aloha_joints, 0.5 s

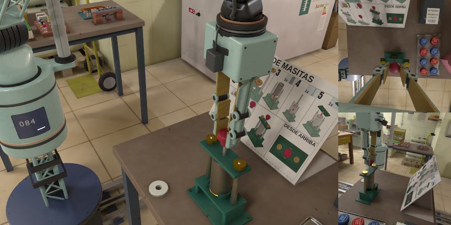R joints -24 42 74 0 65 119, 860 367 261, 0 0 -100, 100 -9 0, 38. Torso joints 154. Camera 1270 -22 703, -71 41 -58, 51 86 -1
[-0.416, 0.726, 1.287, 0.002, 1.132, 2.077, 0.22, 0.154]

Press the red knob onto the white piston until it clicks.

[-0.416, 0.719, 1.285, 0.002, 1.138, 2.077, 0.01, 0.154]
